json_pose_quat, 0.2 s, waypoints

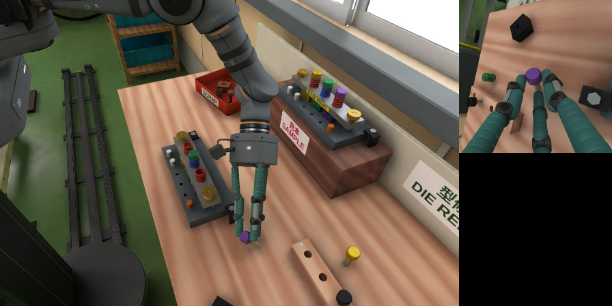R 499 -310 52, -33 -66 -67, -80 58 -18, 28. Base. Camera 336 -571 580, 28 65 -70, 92 -39 1
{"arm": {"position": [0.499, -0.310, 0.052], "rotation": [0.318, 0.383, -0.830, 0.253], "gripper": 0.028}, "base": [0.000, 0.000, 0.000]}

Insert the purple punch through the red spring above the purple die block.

{"arm": {"position": [0.501, -0.311, 0.053], "rotation": [0.373, 0.466, -0.769, 0.228], "gripper": 0.021}}
